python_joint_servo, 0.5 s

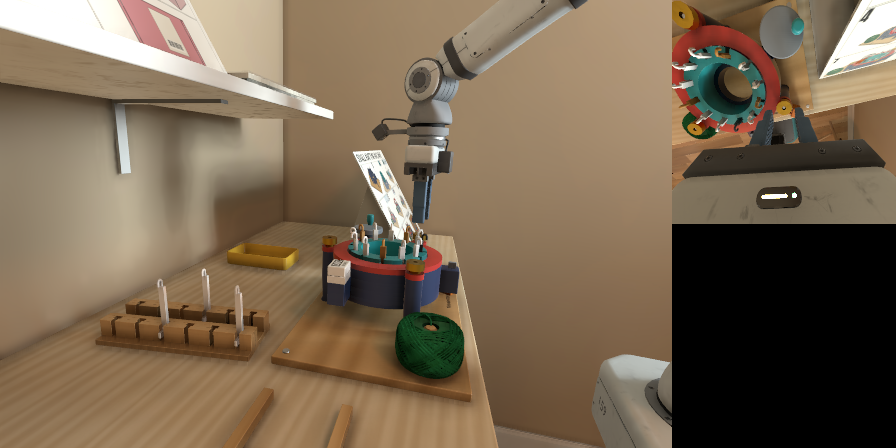R joints 23 7 114 0 59 160, 450 -163 941, 0 0 -100, -5 -100 0, 31. Torso joints 359. Base. Camera 362 482 1060, 36 -91 -22, -93 -37 3
arm.servo_j([0.399, 0.124, 1.986, 0.003, 1.038, 2.795])
arm.gripper.move(0.031)
torso.move(0.359)
base.move(0.000, 0.000, 0.000)

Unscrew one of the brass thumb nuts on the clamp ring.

arm.servo_j([0.396, 0.152, 2.036, -0.001, 0.953, 2.799])
